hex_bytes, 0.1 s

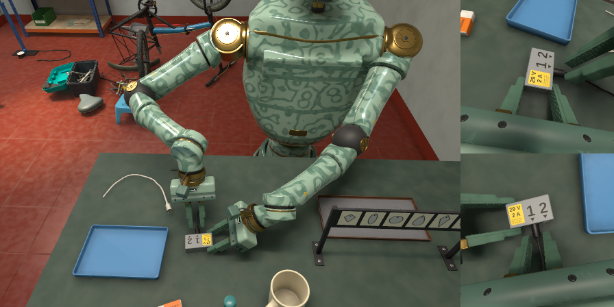R -96 717 467, 4 91 -42, -100 0 -10, 19. L -53 735 421, -78 62 -7, -9 0 100, 39. Camera 751, -1 70 71, 100 1 0

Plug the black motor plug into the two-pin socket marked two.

808802848800800800D3B7FC7FD806800800800BED
